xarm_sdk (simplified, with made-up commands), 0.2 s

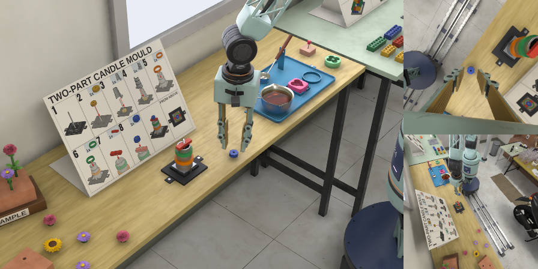R 679 159 59, 0 0 -100, 99 -16 0, 45. Camera 658 1598 1253, 6 -77 -63, -100 -9 0
arm.set_servo_cartesian([679.0, 159.0, 58.9, 179.9, -0.1, 80.8])
arm.set_gripper_position(215)

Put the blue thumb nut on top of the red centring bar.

arm.set_servo_cartesian([679.0, 158.9, 40.9, 179.9, -0.1, 80.8])
arm.set_gripper_position(196)
